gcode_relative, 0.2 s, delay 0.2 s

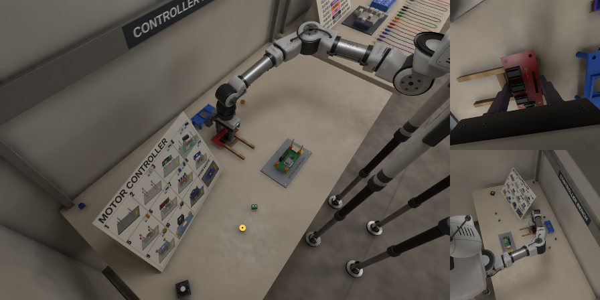R 714 372 27, 1 0 -100, 100 1 1, 57. Base. Camera 302 909 900, 34 -45 -83, -78 -63 2

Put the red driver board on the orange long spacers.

G91 G1 X-40.4 Y-9.7 Z21.5 A0.0 B0.0 C0.0 S46.9
